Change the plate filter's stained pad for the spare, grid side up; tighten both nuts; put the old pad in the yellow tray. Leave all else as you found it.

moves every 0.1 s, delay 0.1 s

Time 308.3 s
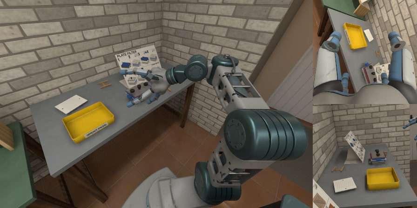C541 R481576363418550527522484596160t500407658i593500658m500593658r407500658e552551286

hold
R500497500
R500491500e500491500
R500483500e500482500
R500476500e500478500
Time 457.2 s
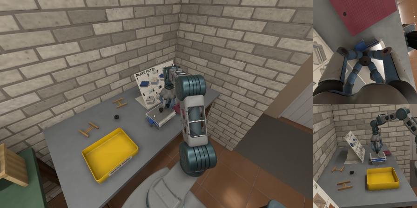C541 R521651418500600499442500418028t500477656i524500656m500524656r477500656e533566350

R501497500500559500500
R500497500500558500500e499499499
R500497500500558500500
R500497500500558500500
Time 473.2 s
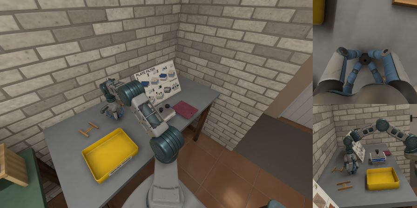C541 R425670407500600500464500593031t500475657i525500657m500525657r475500657e474580359

Rt500526485i462500475m500461474r538500475
Rt500523487i465500478m500464477r534500478
Rt500517492i473500485m500471484r527500485
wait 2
R500492500r527500485
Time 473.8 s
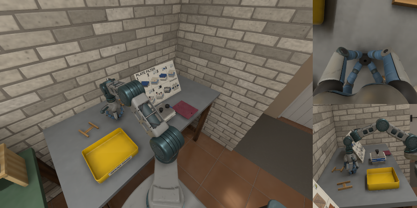C541 R425670407500600500464500593028t500477656i524500656m500524657r477500656e474580359

R500483500500498500500
R501474500500488500500
R503467500499477500500e508494497
R507459499500465500500t500519490i471500483m500470482r529500483
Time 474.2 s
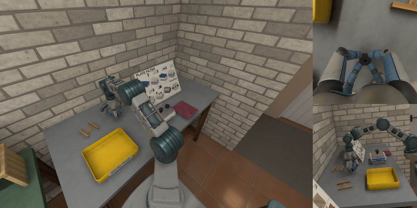C541 R426663407500600500457500590029t500477656i524500656m500524657r477500656e475578358

R514455497500456500500t500521489i467500480m500466479r532500480
R522458495500452499500t500524487i464500477m500463475r536500477
R531466494500452499500t500525486i462500475m500461473r537500475
R540476493500452499500
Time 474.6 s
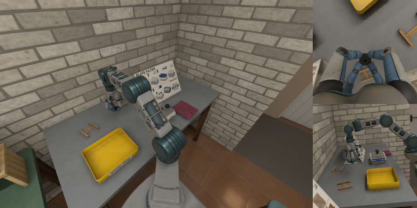C541 R431645407500600500413500550028t500477656i524500656m500524657r477500656e482571355

R547484491500453500500m500461474
R551491490499456499500e540487486
R552496490499458499500e541490485
R552499490499459499500
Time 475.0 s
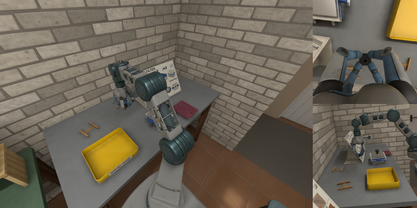C541 R450638403500600500401500483028t500477656i524500656m500524656r477500656e498564349

R553500490500460500500
R553500490500460500500
R553500490500460500500
R551501490500460499500
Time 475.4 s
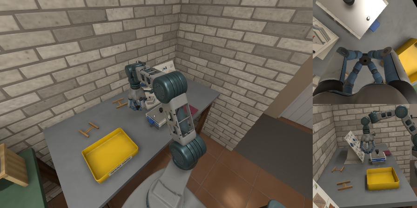C541 R473638399500600500429500430028t500477656i524500656m500524656r477500656e515560341

R549502490500460499500
R540505493499466499500
R528508495499474500500
R514512498500485500500
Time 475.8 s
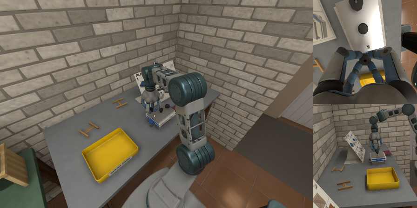C541 R493639395500600500477500403028t500477656i524500656m500524656r477500656e527557334

R504513499
R500510500t500522488i465500478m501464476r534500478
Rt500517492i472500485m501471483r527500485
Ri473500485m501471483r526500485
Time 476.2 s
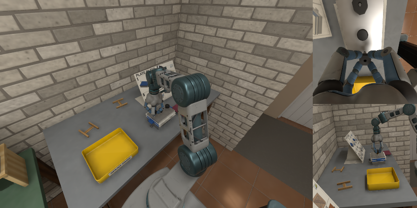C541 R497644395500600500491500400028t500477656i524500656m500524656r477500656e528557333

R500499499m501471483
R500500500500499500500
R500500500500492500500
R500501500500486500500
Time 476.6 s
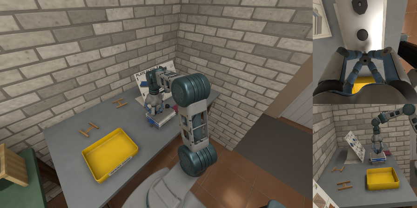C541 R497644394500600500491500400028t500477656i524500656m500524656r477500656e528557333

R500503500500489500500t500518491i471500483m501469482r528500484
R500505500t500521489i467500480m501466478r532500481
R500506500t500520490i468500481m501467480r531500482
R500506499t500517492i472500484m501471483r526500485
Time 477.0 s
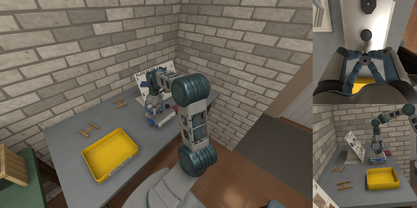C541 R497645395500600500505500400028t500477656i524500656m500524656r477500656e528557333

Rm501471483
R500501500m501471483
hold
hold
hold
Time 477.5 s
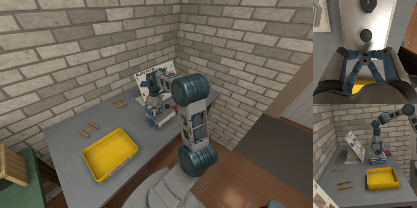C541 R497647394500600500505500400028t500477656i524500656m500524656r477500656e528557334

hold
R500505500
R500510500500503500500
R500508500500523500500e500504502
R500503500500544500500e500503501
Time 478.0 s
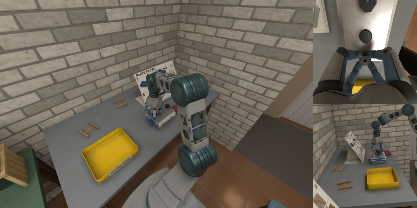C541 R497649394500600500499500400028t500477656i524500656m500524656r477500656e528558334

R500501499500554500500t500519490i469500481m501467480r530500482
R500501499500556500500t500522488i465500478m501464477r534500479
R500502499500557500500t500525486i462500474m501461473r537500475
R500502499499557500500m501461473
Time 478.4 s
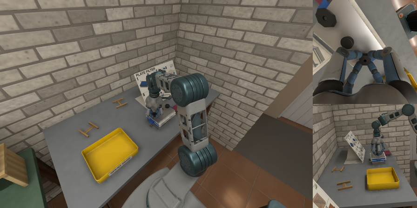C541 R497649394500600500429500430028t500477656i524500656m500524656r477500656e528558334

R500501499499556500500i462500475m501461473r537500476
R500501499499556500500m501461473e500501501
R500501499500556500500
R500501499500556500500
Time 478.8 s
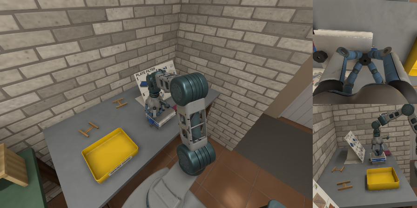C541 R498649394500600500400500506028t500477656i524500656m500524656r477500656e527557334

R500501499499556500500
R500501500499556500500
R499501500499556500500
R499501500500556500500e500501501
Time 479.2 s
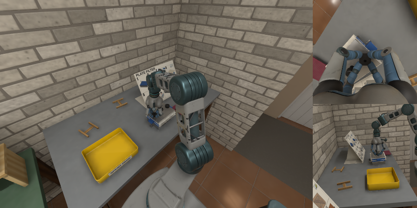C541 R498649394500600500437500578028t500477656i524500656m500524656r477500656e527556335

R500501500500556500500
R500501500500556500500
R500502500499556500500
R500501500500556500500
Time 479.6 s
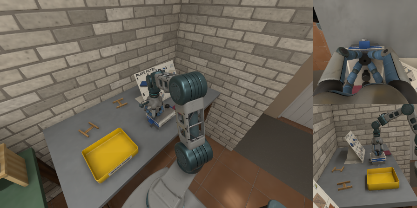C541 R498649394500600500515500599028t500477656i524500656m500524656r477500656e526556335

R500501500500556500500
R500502500500556500500e500501501
R500502500500556500500
R500501500500556500500
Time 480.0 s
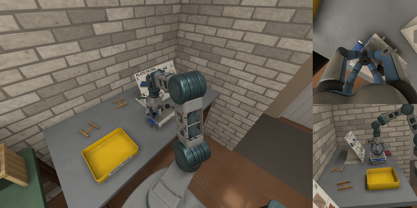C541 R497650394500600500583500555028t500477656i524500656m500524656r477500656e526556335

R500501500500556500500
R500502500500556501500t500518490i470500482m501469481r529500483
R500502500500556501500t500506497i489500495m500489495r510500495
R500502500500552500500t500499500i501500500m500501500r499500500
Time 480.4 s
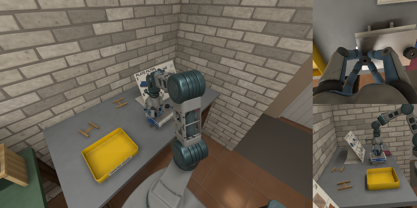C541 R497650394500600500597500475028t500477656i524500656m500524656r477500656e525555335

R500502500500533500500t500497500i503500500m500503500r497500500
R500502500500512500500t500495500i505500500m500505500r495500500
Rt500492500i507500500m500507500r492500500
R500500500t500493501i508500501m500507501r493500501
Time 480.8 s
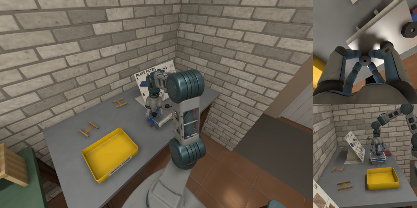C541 R497650394500600500580500439037t500472656i528500656m500528657r473500657e524554334

R500499500500495500500i504500501m500504501
R501498500500475500500e505502500
R500497500500453500500
R500497499500442500500
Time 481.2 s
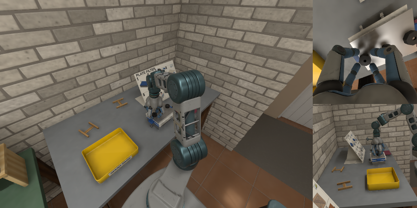C541 R498650394500600500592500461048t500466657i533500657m500533657r467500657e525555334

R499499500500440500500
R500500500500440500500
R501500500500440500500
R500499500500439500500
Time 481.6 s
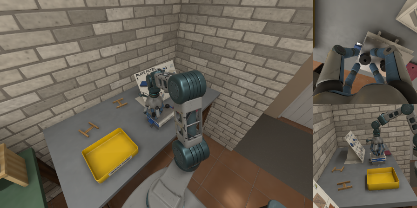C541 R497649394500600500588500547048t500466657i533500657m500533657r467500657e525555334

R500499500500439500500e504504500
R500500500500440500500
R500500500500440500500
R499500500500440500500
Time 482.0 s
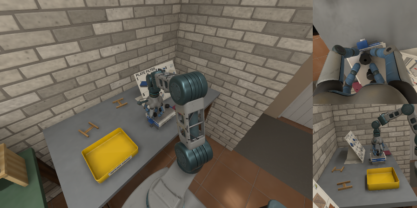C541 R497649394500600500517500598048t500466657i533500657m500533657r467500657e526556334

R499499500500440500500
R500499500500440500500
R500500500500440500500
R500500500500440500500
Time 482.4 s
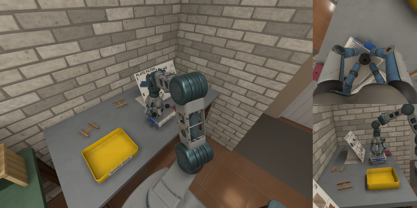C541 R497649394500600500434500575048t500466657i533500657m500533657r467500657e527556334

R500499500500440500500e503504500
R500499500500440500500
R500500500500440500500
R500500500501440500500
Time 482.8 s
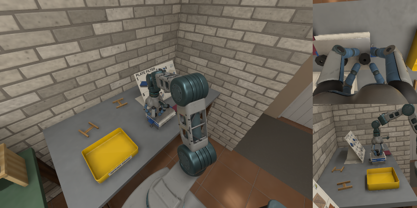C541 R497648394500600499400500495048t500466657i533500657m500533657r467500657e527557334

R500500500501440500500
R500499500500440500500
R499500500500440500500
R500502500500440500500
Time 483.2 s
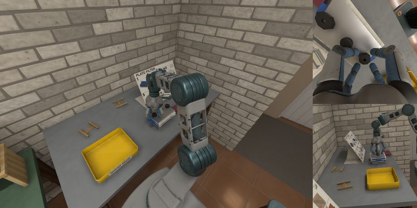C541 R497648394500600499441499419048t500466657i533500657m500533657r467500657e528557334

R501502499501442500500t500505500i494500500m500494500r506500500
R500501500501454500500t500511500i488500500m500488500r512500500e502504499
R499500500500468500500t500511500r511500500
R500500500500483500500t500506498i490500496m500489496r510500496
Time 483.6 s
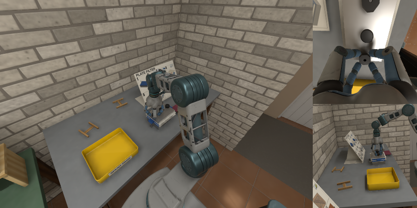C541 R497649394500600500513500401034t500473657i527500658m500526658r474500658e528558334

Rt500514492i477500487m500477487r523500487
Rt500523486i464500476m500464476r536500476
Rt500524486i463500475m500463475r537500475
R500499500500504500500t500524486i462500475m500463475r537500475
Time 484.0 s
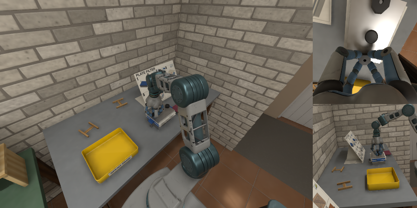C541 R497649394500600500522500403028t500476656i524500656m500523657r477500656e528559334

R500499500500524500500
R500499500500545500500
R500499500500555500500
R500499500500558500500
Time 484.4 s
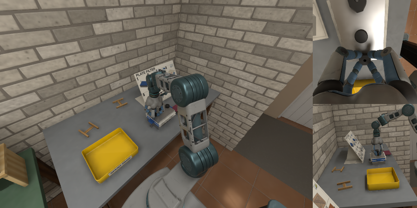C541 R497649394500600499478499402028t500476656i524500656m500523656r477500656e528558334

R500499500500558500500
R500499500500558499500
R500499500500558499500e500501499
R500499499500558500500
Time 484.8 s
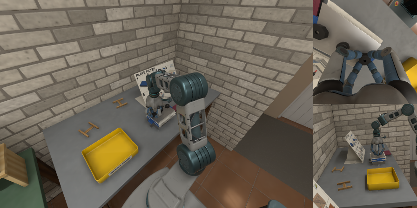C541 R497649394500600500412500453028t500476656i524500656m500523656r477500656e527557335

R500499499500557500500
R500499499500557500500
R500499499500558500500
R500499499499558500500
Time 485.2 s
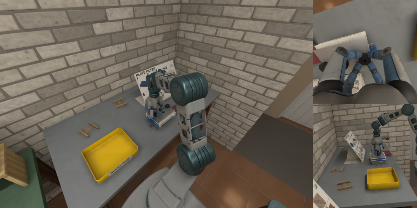C541 R497649394500600500407500536028t500476655i524500656m500523657r477500656e527557334

R500499499499558500500
R500499499500558500500e501501500
R500499499500558500500
R500499499500557500500
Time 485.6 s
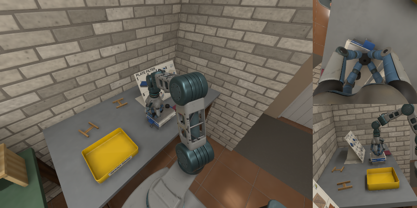C541 R498650394500600500467500594028t500476655i524500656m500523657r477500656e527557334

R500499499499557500500
R500499499499558500500
R500499499500558500500
R500499499500558500500
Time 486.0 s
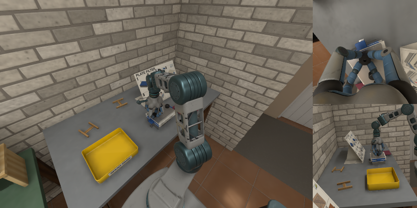C541 R498650394500600500550500587028t500476655i524500656m500523656r477500656e526556334

R500499500500557500500e500500500
R500499500500557500500
R500499500500558501500
R499499500500558501500t500518491i470500482m500471482r529500482
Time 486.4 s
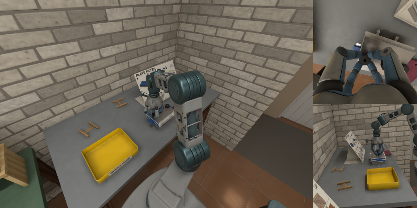C541 R498650394501600500598499519028t500476655i524500656m500523656r477500656e525555335

R500499500500558500500t500506497i489500495m500489495r511500495
R500499500500554500500t500499500i501500500m500501500r499500500
R500499500500534500500t500497500i503500500m500503500r497500500
Rt500495500i505500500m500505500r495500500
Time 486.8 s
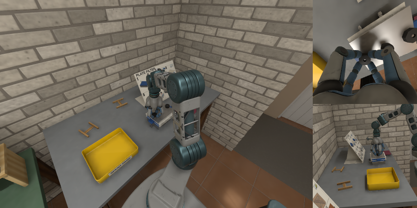C541 R498649394500600500582500443032t500474656i526500657m500525657r475500657e524554334

R500500500500502500500t500493501i507500500m500508500r493500500
Rr493500500
Ri504500501r495500501
hold
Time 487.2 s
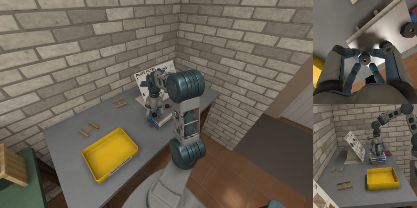C541 R498649394500600500580500439046t500467657i532500657m500532657r468500657e524554334

hold
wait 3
R500499500500475500500e504503500
R500498500500450500500
R501498500500440500500
